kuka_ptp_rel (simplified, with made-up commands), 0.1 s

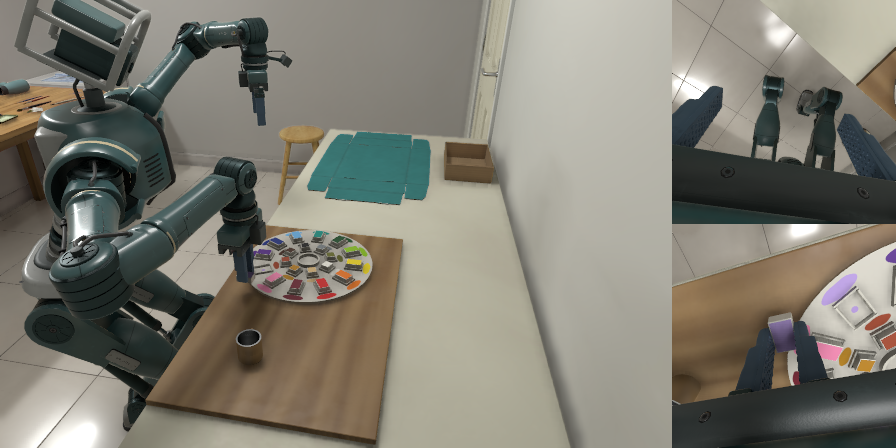R joints 85 85 -74 135 -83 98 77, 304 -320 66, 0 0 -100, 45 89 0, 20. L joints 134 37 -103 101 -54 98 -117, 391 144 251, 0 0 -100, 0 -100 0, 110. Torso joints 256. Base. Camera 290 -1117 607, 21 85 -48, 97 -24 1

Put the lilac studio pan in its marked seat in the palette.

R: PTP_REL {A1 -0.11, A2 -2.39, A3 0.13, A4 -0.52, A5 -0.22, A6 0.31, A7 -2.39}
R: GRIP(16.3)
